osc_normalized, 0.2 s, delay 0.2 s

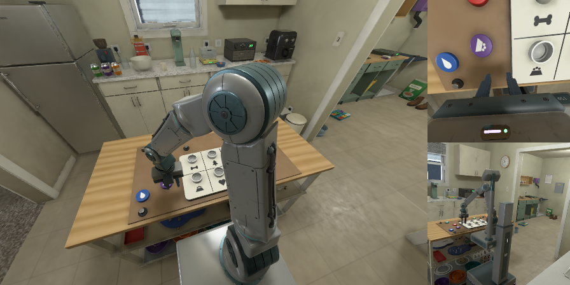R 364 196 89, 0 0 -100, -3 -100 0, 34. Base. Camera 2 125 651, 69 -22 -69, -30 -95 0

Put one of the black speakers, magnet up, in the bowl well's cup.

[-0.101, 0.293, -0.012, 0.000, 0.000, 0.000, 0.39, 0.000, 0.000, 0.000]
